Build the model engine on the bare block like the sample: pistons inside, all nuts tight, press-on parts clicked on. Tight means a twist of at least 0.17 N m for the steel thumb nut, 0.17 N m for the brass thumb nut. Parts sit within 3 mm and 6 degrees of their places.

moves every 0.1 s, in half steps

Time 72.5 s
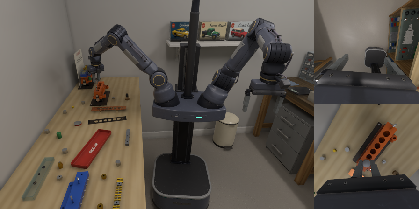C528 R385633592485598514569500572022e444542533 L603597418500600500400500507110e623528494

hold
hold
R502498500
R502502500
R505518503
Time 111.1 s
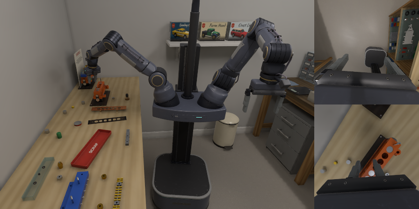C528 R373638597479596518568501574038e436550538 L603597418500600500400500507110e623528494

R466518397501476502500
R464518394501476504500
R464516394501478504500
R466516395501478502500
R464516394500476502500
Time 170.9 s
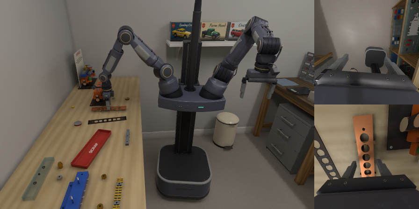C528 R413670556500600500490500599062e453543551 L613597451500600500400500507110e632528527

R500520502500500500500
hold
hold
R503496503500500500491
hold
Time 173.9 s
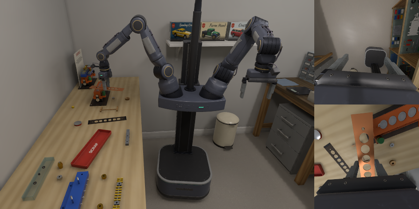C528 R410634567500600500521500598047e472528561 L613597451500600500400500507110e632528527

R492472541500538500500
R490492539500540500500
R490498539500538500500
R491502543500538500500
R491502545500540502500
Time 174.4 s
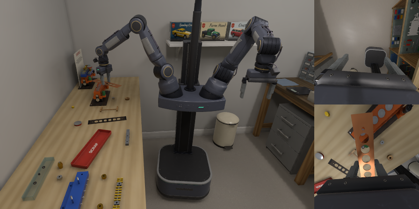C528 R407631577500600500553500584047e471529561 L613597451500600500400500507110e632528526

R489504545500540502500
R491504545500538500500
R491504545500538500500
R491504545500538500500
R491504545502538500500
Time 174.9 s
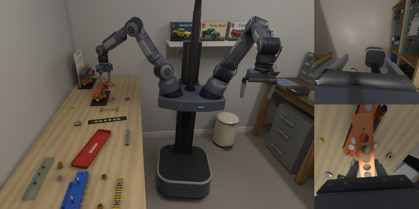C528 R404632589500600500580500560047e464533559 L613597451500600500400500507110e632528526

R491504545502538500500
R491504543500540500500
R489504545500540502500
R489502545500538502500
R491504543500536500500
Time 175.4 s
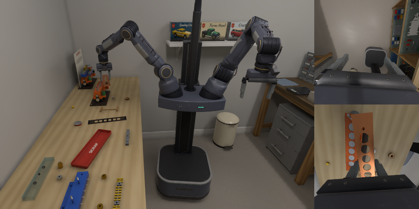C528 R401633600499600500596500528047e457538559 L613597451500600500400500507110e632528526

R493502535500530500500
R496502526500522500500
R499500514500512500500
hold
hold
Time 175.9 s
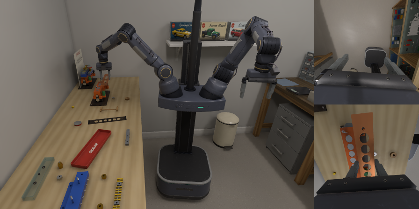C528 R400634605500600500599500511047e453542560 L613597451500600500400500507110e632528526

hold
R484498500
R463498499
R445500497
R437500495
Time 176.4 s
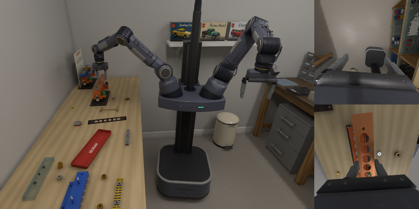C528 R391634605500600501599500511047e449546560 L613597451500600500400500507110e632528526

R451508496500502502500
R471514499
R489510501
hold
hold
hold
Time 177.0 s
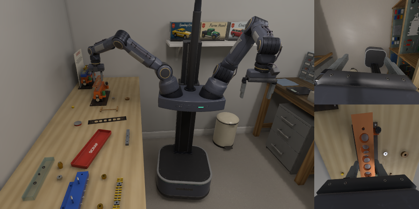C528 R385637604500600500599500510047e444551560 L613597451500600500400500507110e632528526

R504504501
R504510501
R502514500
R502512500
R501508502
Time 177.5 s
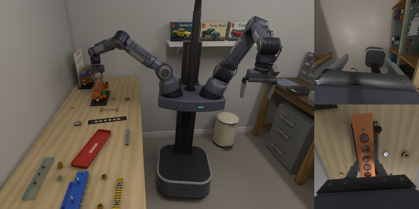C528 R385639604499600500599501510047e444552560 L613597451500600500400500507110e632528526

hold
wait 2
R502500500500500500510
R502500500500500500509
hold
hold
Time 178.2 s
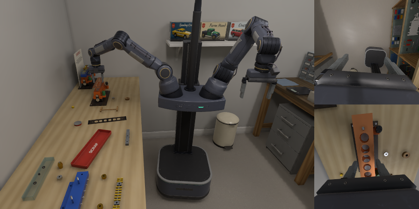C528 R385640604500600500599500511057e444552560 L613597451500600500400500507110e632528526

hold
R503498503
R503490503
R501474502498500500500
R503468488
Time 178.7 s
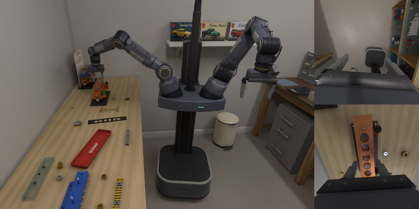C528 R385637604500600499599500510056e444552560 L613597451500600500400500507110e632528526

R506480467498500500500
R509494438498500500491
R511500416
R512498412
R511498431500500500491
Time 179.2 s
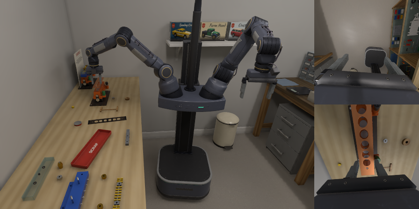C528 R387636585500600499599500510040e450546554 L613597451500600500400500507110e632528526

R508498459
R504498484500500500491
hold
R501498502500500500491
hold
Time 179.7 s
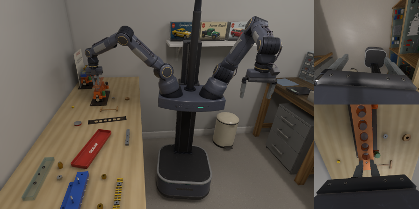C528 R388636582500600499599500510020e452544552 L613597451500600500400500507110e632528527

R502498500500500502496
hold
hold
R501504504
R501514504
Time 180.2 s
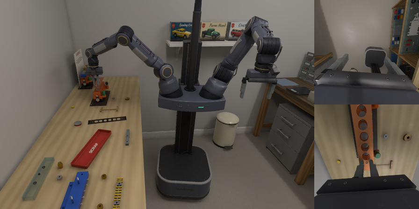C528 R388636582499600499599501510016e452544552 L613597451500600500400500507110e632528526

R503522503
R504526501
R504526501
R502530500
R502524500
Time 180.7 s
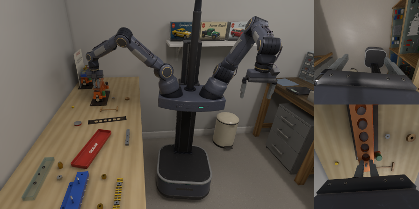C528 R388642582499600499599501510016e450547551 L613597451500600500400500507110e632528526

hold
hold
hold
R503516503
R503528503
R502534500
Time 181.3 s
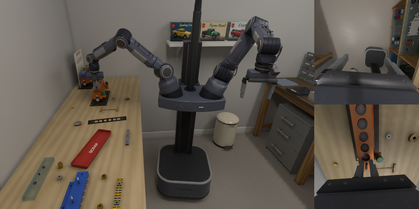C528 R388646582499600499599501510016e449548551 L613597451500600500400500507110e632528526

R502530500
R502520500
hold
hold
hold
R502500500
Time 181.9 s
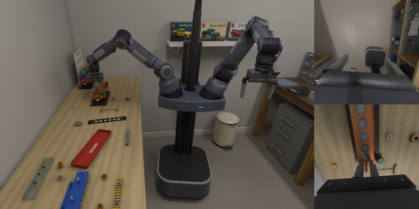C528 R388647582500600499599501510016e448549551 L613597451500600500400500507110e632528526

R502484500
R501460502
R504438501500500500540
R507420489500500500540
R511418472500500500540
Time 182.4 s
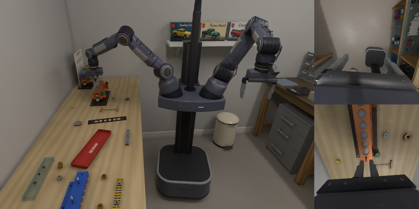C528 R388634580500600499599500510020e452544551 L613597451500600500400500507110e632528526

R519448439500500500540
R526490412500500500540
R529514398500500500530
R530516396e529488468
R530516394
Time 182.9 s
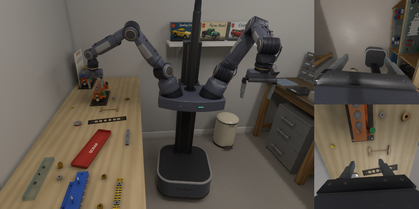C528 R394632558500600499599501510072e463537546 L613597451500600500400500507110e632528526

R530516394
R530516396
R530516396
R530516396
R530516396
